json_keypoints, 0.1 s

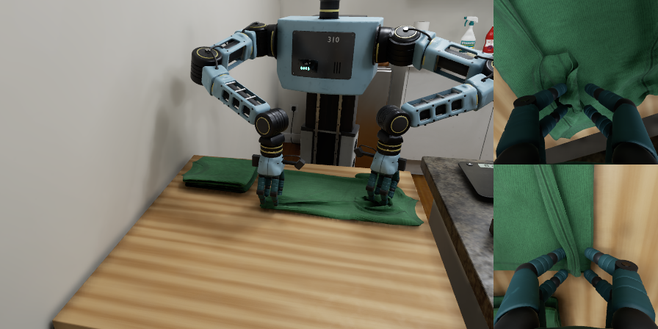R 464 -35 880, 0 0 -100, 99 11 0, 24, tips 18 -20 131, 19 20 131, -19 20 131, -19 -20 131. L 349 250 885, 0 0 -100, -97 25 0, 24, tips 18 20 131, 19 -20 131, -19 -20 131, -19 20 131. Base. Camera 1348 293 1425, -82 -37 -43, -41 91 -2
{"right": {"points": [464.4, -35.4, 1000.4, 442.1, -37.6, 880.4, 486.1, -32.7, 880.3], "thumb": [18.4, -20.3, 131.2], "index": [18.6, 20.1, 131.1], "middle": [-18.6, 20.1, 130.9], "ring": [-18.6, -20.1, 131.1]}, "left": {"points": [349.3, 250.3, 1005.0, 328.0, 255.2, 885.0, 370.7, 244.2, 885.1], "thumb": [18.4, 20.1, 131.2], "index": [18.6, -20.1, 131.0], "middle": [-18.6, -20.1, 131.2], "ring": [-18.6, 20.2, 131.0]}, "base": [0.0, 0.0, 0.000]}

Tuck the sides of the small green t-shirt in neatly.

{"right": {"points": [461.6, -35.2, 1000.8, 438.4, -37.7, 881.1, 482.0, -32.8, 880.6], "thumb": [18.4, -20.4, 131.1], "index": [18.6, 20.2, 131.0], "middle": [-18.6, 20.2, 130.9], "ring": [-18.6, -20.2, 131.1]}, "left": {"points": [346.2, 251.4, 1003.3, 322.5, 256.9, 883.8, 365.2, 245.8, 882.9], "thumb": [18.4, 20.3, 131.2], "index": [18.6, -20.4, 131.1], "middle": [-18.6, -20.2, 131.3], "ring": [-18.6, 20.5, 131.0]}, "base": [-0.1, 0.0, 0.000]}
